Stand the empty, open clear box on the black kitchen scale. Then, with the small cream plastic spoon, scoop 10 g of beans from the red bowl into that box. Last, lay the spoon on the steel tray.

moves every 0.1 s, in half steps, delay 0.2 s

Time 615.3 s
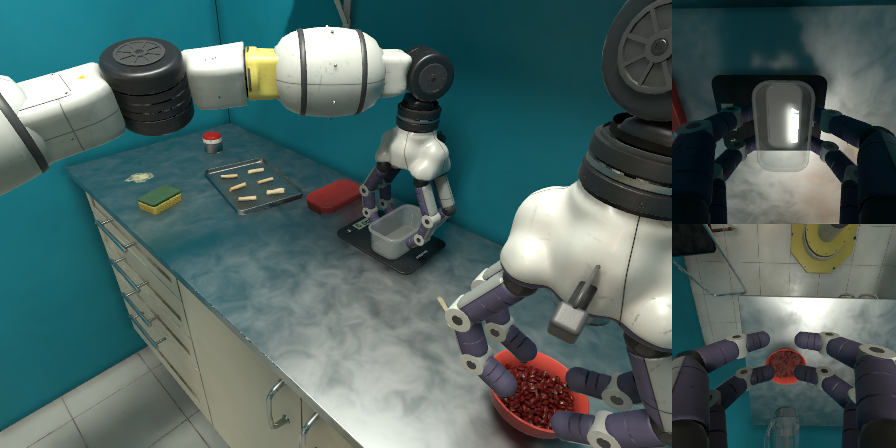C533 R555593313500600500425500566042t529465717i529532714m471532714r471468714e586526201 L539627440500600500571500430076t529550732i529449734m471449734r471550733e425545412

Rt500498500 Lt500515501i500485500m500486500r500514500
Rt500500499 Lt500512501i500489500m500489500r500512500
Lt500507500i500494500m500493500
Lm500499500r500502500
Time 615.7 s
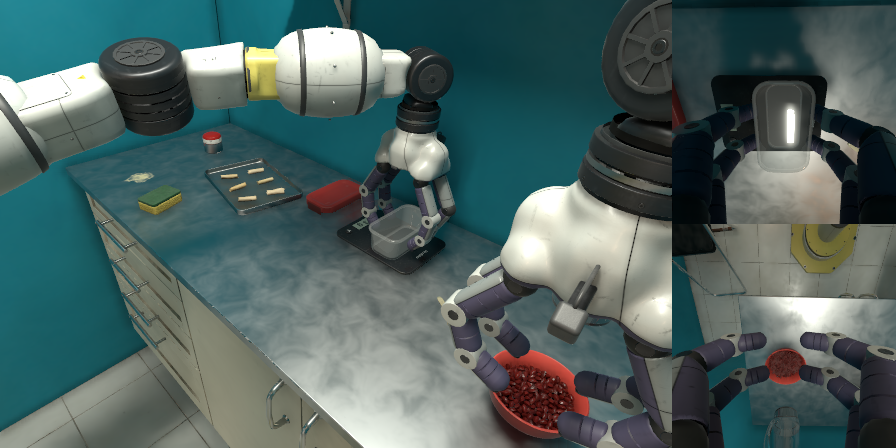C533 R555593313500600500425500566049t529462713i529537712m471537712r471463712e586526201 L539627440500600500571500430090t529557734i529442735m471443734r471556735e424545412

hold
hold
hold
R499508520500494500500t500503497i500497499m500497499r500503499 L500480500
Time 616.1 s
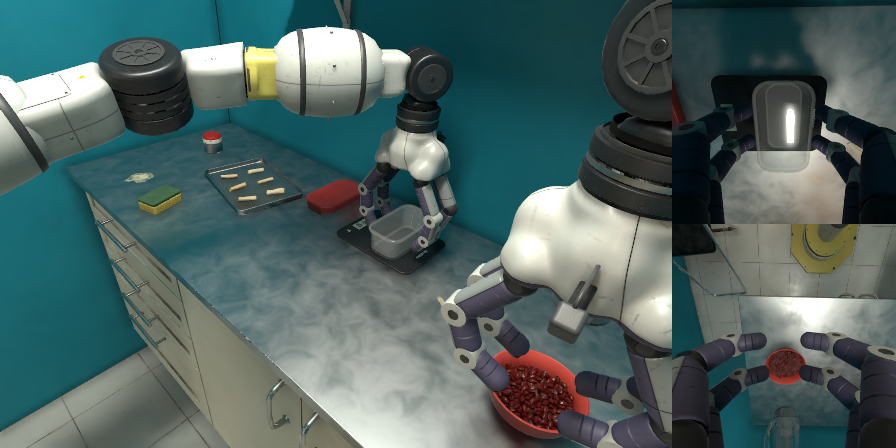C533 R555593313500600500425500566049t529462713i529537712m471537712r471463712e586526201 L539627440500600500571500430103t529564734i529436735m471436735r471564735e424545412

R499516544500488500500t500509495i500487495m500487495r500513495 L498456501e502474492
R500526570500480500500t500505498i500496498m500496498r500504498 L491430504e492458496
R498534589500474500500t500503501i500496500m500496500r500504500 L476422507e477450509
R498538599502472499500t500501502 L444442517e439446545
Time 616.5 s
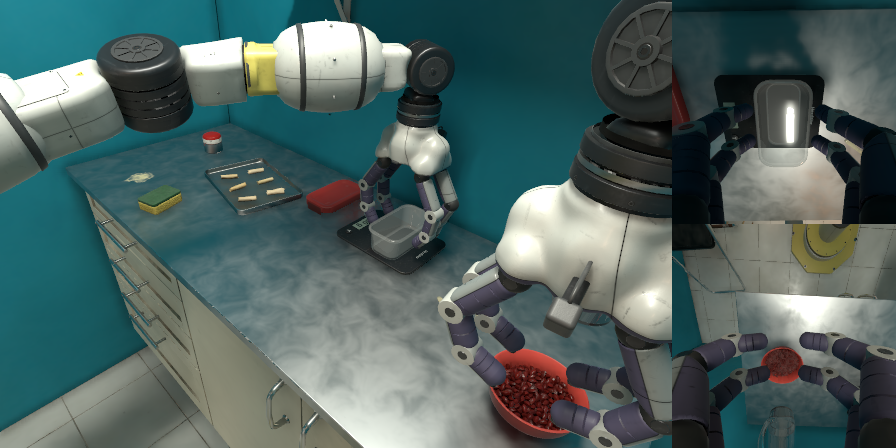C533 R555594316500600500423500564046t529464711i529536712m471536712r471464712e586526205 L539624440500600500571500429103t529564734i529436735m471436735r471564735e424543412

R497538604502470499500t500502501i500496501m500496501r500504501 L413472526e403452574
R495538605503470498500t500504500i500496500m500496500r500504500 L393490532e384466585
R496538607503470498500t500503499i500496498m500496498r500504498 L389490533e384474578
R501540607505470497500t500510495i500486493m500486493r500514493 L389488533e388480567
